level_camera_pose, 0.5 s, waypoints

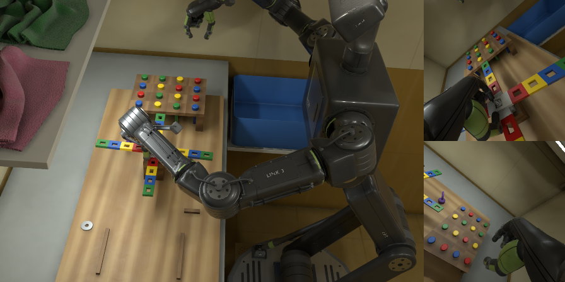R 10 883 1458, 0 100 0, -100 0 3, 21, tips 15 21 125, 15 72 125, 6 43 74, -10 40 66, -21 39 59. L -115 1058 1102, 2 100 0, -4 0 -100, 13, tips 15 -27 107, 18 -65 109, 6 -45 63, -10 -43 56, -22 -42 51. Base. Camera 1161, 4 67 74, 100 -6 0
R502721614500600500400500503021t500500500i500500500m500500500r500500500l500500500 L471764526502600500496500400013t500500500i500500500m500500500r500500500l500500500 B500500500

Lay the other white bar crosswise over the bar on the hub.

R503721614t500500499m500500501 L471759524502600500499500400029t500510499i498488499m500500506r500502504l501502503
